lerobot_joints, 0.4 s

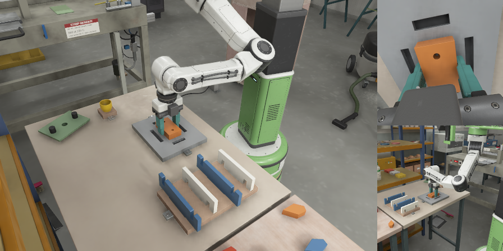R joints -130 59 103 118 -57 -94 -97, 488 286 34, 0 0 -100, 96 28 0, 52. Torso joints 531. Base. Camera 691 1096 681, -26 -75 -61, -95 32 1
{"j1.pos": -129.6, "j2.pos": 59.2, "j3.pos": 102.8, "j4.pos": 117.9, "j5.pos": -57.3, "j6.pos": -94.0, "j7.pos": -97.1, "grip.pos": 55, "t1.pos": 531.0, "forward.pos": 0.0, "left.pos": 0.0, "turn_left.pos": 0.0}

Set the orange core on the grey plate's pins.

{"j1.pos": -129.7, "j2.pos": 59.2, "j3.pos": 102.7, "j4.pos": 118.0, "j5.pos": -57.3, "j6.pos": -94.1, "j7.pos": -97.1, "grip.pos": 72, "t1.pos": 530.1, "forward.pos": 0.0, "left.pos": 0.0, "turn_left.pos": 0.0}
